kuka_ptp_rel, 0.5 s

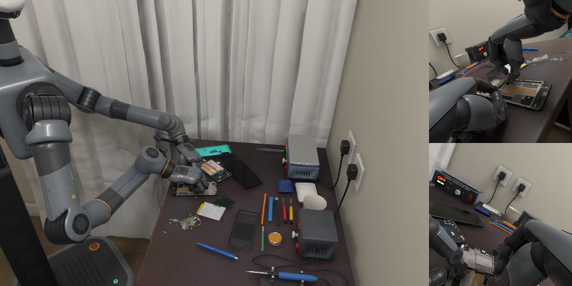R joints -17 38 -27 117 -36 -74 100, 456 -344 768, 35 -18 -92, 56 -74 37, 0, tips 16 23 124, 23 35 104, 6 44 75, -13 40 67. L joints 45 2 -56 65 78 -48 -28, 475 -232 732, -28 -29 -92, -25 94 -22, 0, tips 36 -78 95, 30 -110 121, 6 -40 65, -13 -37 59. Torso joints 610. Camera -87 -1131 1620, 50 66 -57, 79 -61 0

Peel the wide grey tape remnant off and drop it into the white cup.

R: PTP_REL {A1 5.05, A2 0.33, A3 6.78, A4 2.25, A5 26.59, A6 -6.53, A7 -14.07}
R: GRIP(0.8)
L: PTP_REL {A1 -0.01, A2 -0.07, A3 -0.02, A4 -0.14, A5 0.03, A6 0.05, A7 -0.11}
L: SET_index({index_x 0.0, index_y -1.0, index_z 0.1})
